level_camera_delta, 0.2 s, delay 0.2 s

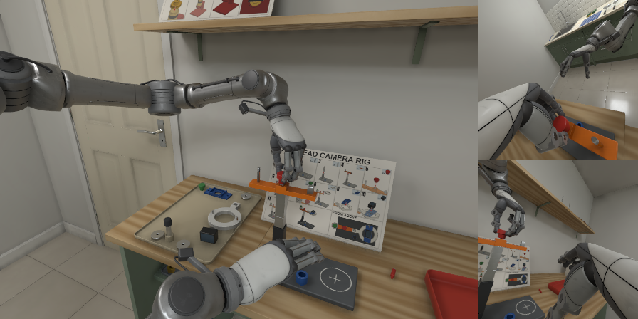R 91 399 416, 49 66 57, 76 -64 10, 104, tips 9 -10 133, 25 112 135, 6 113 135, -11 113 131. L 115 312 647, 0 100 1, -41 -1 91, 26, tips 15 -28 134, 25 -70 136, 7 -70 136, -11 -45 61. Base. Camera 624, 0 38 92, 100 1 0

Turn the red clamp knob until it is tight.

R500500500500500500500t500500500i500500500m500500500r500500500 L501500501499603500485t499491498i499506499m500507497r500499499 B500500500
